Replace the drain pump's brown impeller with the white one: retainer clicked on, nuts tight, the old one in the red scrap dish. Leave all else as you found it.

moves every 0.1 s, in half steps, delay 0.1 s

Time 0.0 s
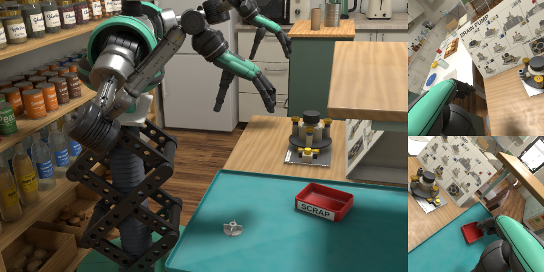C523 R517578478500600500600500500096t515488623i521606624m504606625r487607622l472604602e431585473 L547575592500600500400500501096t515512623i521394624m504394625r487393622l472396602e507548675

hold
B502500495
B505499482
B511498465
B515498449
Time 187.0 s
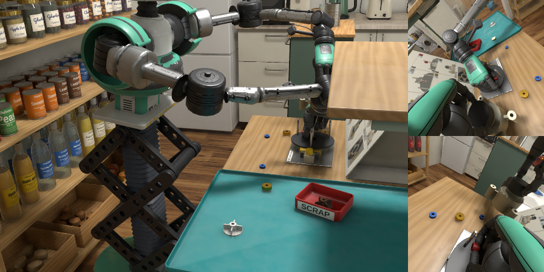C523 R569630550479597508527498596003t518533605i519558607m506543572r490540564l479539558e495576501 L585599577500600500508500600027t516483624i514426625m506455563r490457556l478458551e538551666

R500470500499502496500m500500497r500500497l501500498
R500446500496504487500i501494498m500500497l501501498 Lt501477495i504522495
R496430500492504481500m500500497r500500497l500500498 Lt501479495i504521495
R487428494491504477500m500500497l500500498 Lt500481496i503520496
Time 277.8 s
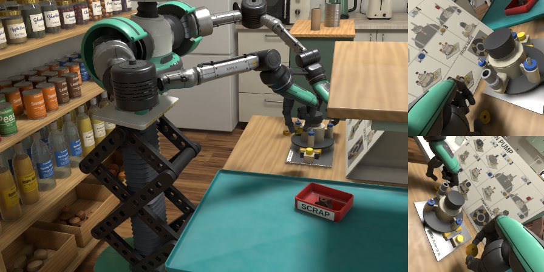C523 R560606519500600500597500524011t515528624i515564625m507544566r490541558l479541553e466558470 L589627565500600499445501583015t517474606i517432608m507456574r490460566l479461559e541549657

R549514559500494500500t500507499i501492498m500500499r500501499
R524532531t500509498i501491497m500501498l500500499
R507528507t500510498i502489497r500501498l500501499
R500512500t500506499i501494499r500501499
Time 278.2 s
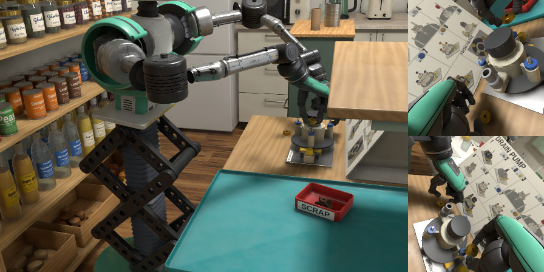C523 R569609529499600499596501528011t515528624i515563625m507545564r490542558l478541552e475560475 L589627565500600499445501583015t517474606i517432608m507456574r490460566l479461559e541549657

hold
Ri501494498m500500501l500499501
Rr500500501
Lt501503504i499496506
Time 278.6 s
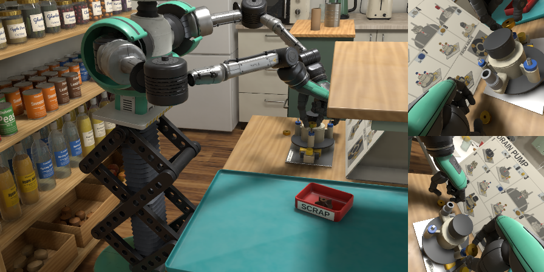C523 R569610529500600499596501528011t515528625i515563625m507545564r490542557l478541552e475560475 L589627565500600499445501583015t517474606i517432608m507456574r490460566l479461559e541549657

Lt501512514i497485515
Lt502525517i498472516
Lt500532511i499470508
Lt499524503
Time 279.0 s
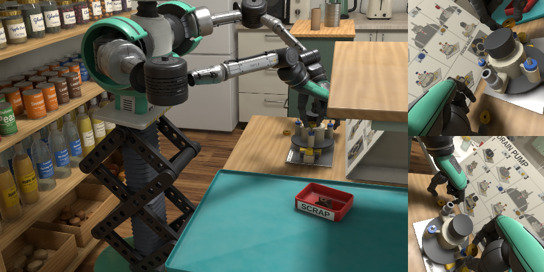C523 R569610529500600500596500528011t515528625i516563625m507545565r490542558l478541553e475560475 L589627565500600499445501583047t519494623i514407625m507456574r490460566l479461559e541549657

Lt497512499i501492499
Lt497504499
hold
Lt499494501i500502501
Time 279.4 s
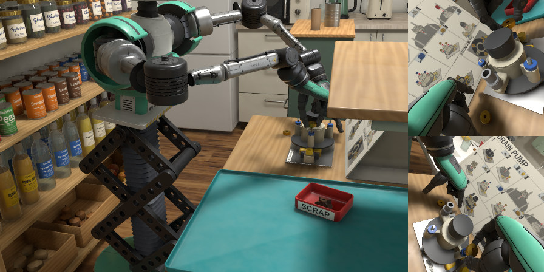C523 R569610529500600500596500528011t515528625i516563625m507545565r490542558l478541553e475560475 L589627565500600499445501583071t515512623i515395624m507456574r490460566l479461559e541549657

R502502502 Lt500488501i500506501
R504504502 Lt500486501i499512501
R502506502 Li499513500
R500508500 Li500512500
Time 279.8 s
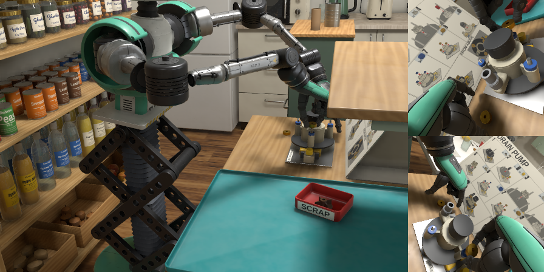C523 R569611529500600500596500528011t515528625i516563625m507545565r490542558l478541553e475560475 L589627565500600499445501583052t515498626i515406626m507456574r490460566l479461559e541549657

R498508500 Lt500496499i500512500
R498508500 Lt500491499i500510500
Rt501508498i501493498 Lt500489500i500505500
Rt501509498i501491498m500500499r500500499l501501499 Lt500499500i500502500
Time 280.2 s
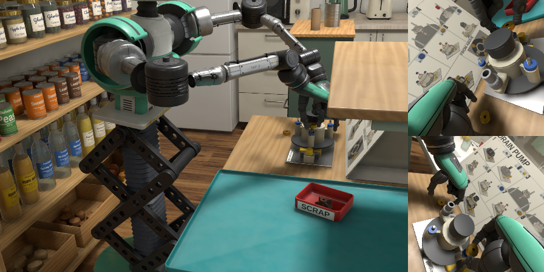C523 R569611530500600500596500528011t515528624i516563625m507545565r490542558l478541553e475561475 L589627565500600499445501583037t515491624i515420625m507456574r490460566l479461559e541549657

Rt501510497i501490497r500501499 Lt500496500i501508499m500500499r500500499l500500499
Rt501511497i501488497 Li500501500m499500500r500501500l501500500
Rt502512496i502487496m500500499r500501499l500500499 Li500499500r500501500l500500501
R500502500t501513496i502486496 Lt500498500r500500501l500500501
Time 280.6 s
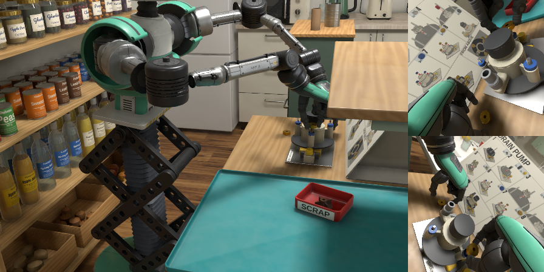C523 R569612530500600500596500528010t515529624i515563625m507545564r490543557l479542552e475561475 L589627565500600499445501583030t515486624i515424625m506456574r490460566l479461559e541549657

R500498500
R498496500 Lm501500500
R498496500t501510498i502488497
R500496500t501506499i501493498
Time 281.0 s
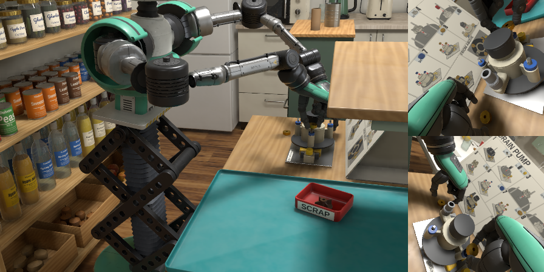C523 R569611529500600500596501528010t515529624i515563625m507545563r490543556l478542551e475561475 L589627565500600499445501583030t515484624i515422625m506456574r490460567l479461560e541549657

Rt501505499i501494498
Rm500500501r500499501l500500501
Ri501495499
R500498502m500499502
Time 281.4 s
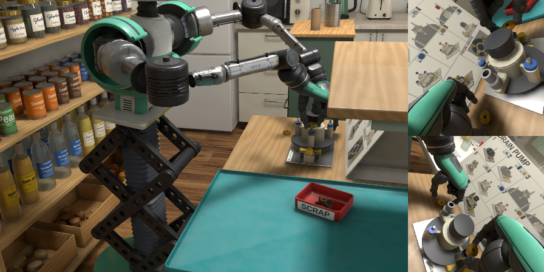C523 R569611530500600500596500528011t516528624i515563625m507545563r490543557l478542551e475561475 L589627565500600499445501583030t515484624i515422625m507456574r490460567l479461560e541549657

hold
R500500502
R500504500
R498508500
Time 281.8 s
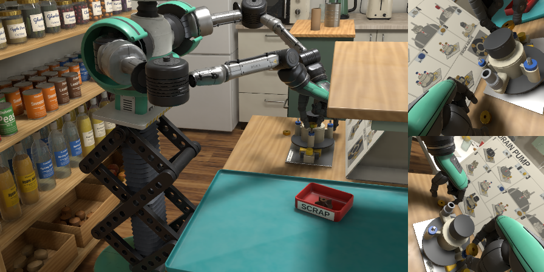C523 R569611530500600500596500528011t516528624i515564626m507544565r490542557l478542552e475561475 L589627565500600499445501583030t515484624i515422625m507456574r490460567l479461560e541549657

R498506500
Rt500506499i501493498l501499501
Rt500507498i501491497m500501499l501500500
Rt500508498i501490497
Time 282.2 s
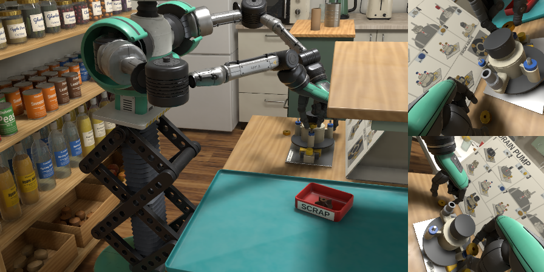C523 R569612530500600500596500528010t516529624i516564625m507544565r490542557l478541552e475561475 L589627565500600499445501583030t515484624i515422625m507456574r490460567l479461560e541549657

Rt500510497i501489497m500501499r499501499l500501499
Rt500512497i502487497m500500499
R500498498t500513497i502486496
R500496498r500500499
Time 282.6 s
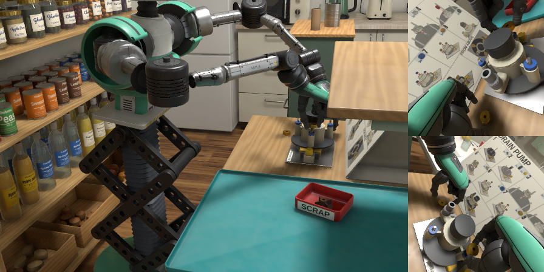C523 R569612530500600500596500528010t515529624i515563625m507545563r490543557l478542551e475561475 L589627565500600499445501583030t515484624i515422625m507456574r490460567l479461560e541549657

R500496500t501510497i502488496
Rt500506498i501493498m500500499
Rt500505499i501495499m499500500
Rm500500501r500500501l501499501
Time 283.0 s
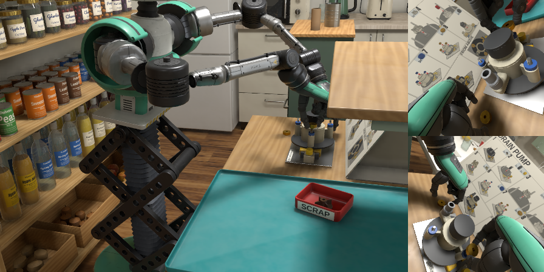C523 R569611530500600500596500528011t515528624i515563625m507545563r490543556l478542551e475561475 L589627565500600499445501583030t515484624i515422625m507456574r490460567l479461560e541549657

R498498500m500500502
Rr500499501
R498498498
R498500500
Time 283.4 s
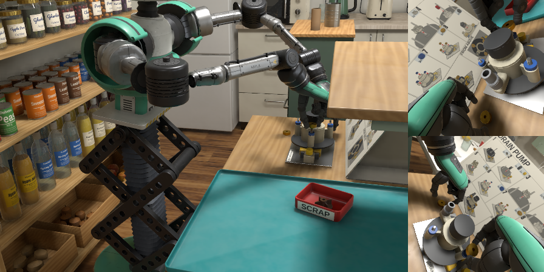C523 R569611530500600500596500528011t515528624i515563626m507545564r490542557l479541552e475561475 L589627565500600499445501583030t515484624i515422625m507456574r490460567l479461560e541549657

R498504500
R500506500
R500506500
hold
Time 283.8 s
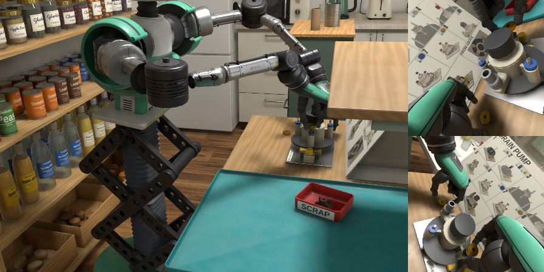C523 R569612530500600500596500528011t515528624i515563626m507545564r490542557l479541552e475561475 L589627565500600499445501583030t515484624i515422625m507456574r490460567l479461560e541549657

hold
hold
R500504500
R500510500500506500500
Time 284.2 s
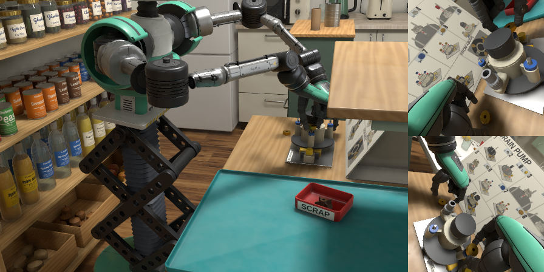C523 R569613530500600500596500528011t515528624i515563626m507545564r490542557l479541552e475561475 L589627565500600499445501583030t515484624i515422625m507456574r490460567l479461560e541549657

R498510500500542500500e509514507
R498502502500582500500
R500502502500606498500t501507498i500494498
R500502502500610498500t502508498i501492498
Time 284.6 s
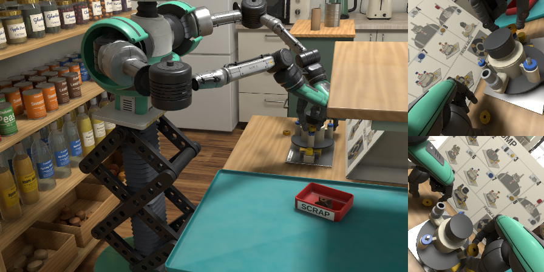C523 R569614530500600500598500481011t514528624i515563625m507545565r490542557l479541552e479563478 L589627565500600499445501583030t515484624i515422625m507456574r490460567l479461560e541549657

R500502502500610500500t503510497i501491497m500500499r500501499e565502561
R500500504498604500500t503512497i501490497l500501499e566490567
R500500504498568500500t503513497i501489497
Rt503514496i502488496m500500499r500500499
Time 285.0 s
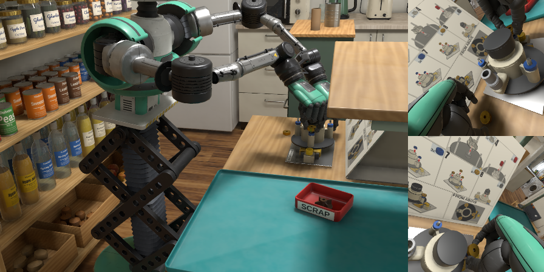C523 R569614529501600500565500424010t514529624i515563625m507545564r490543557l478542551e490563489 L589627565500600499445501583030t515484624i515422625m507456574r490460567l479461560e541549657

Rt504513497i502487496
hold
Rt503510497i501490497
R500500504500498502500t501503499i501497499
